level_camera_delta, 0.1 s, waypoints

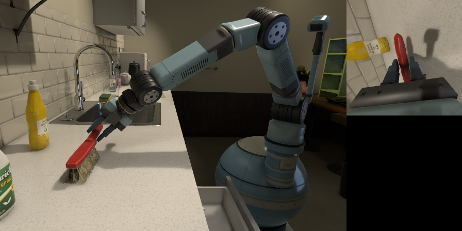R -243 250 707, -73 69 2, 69 72 8, 30. Camera 314, 1 25 97, 100 -3 0

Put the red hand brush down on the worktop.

R500500500500500500470
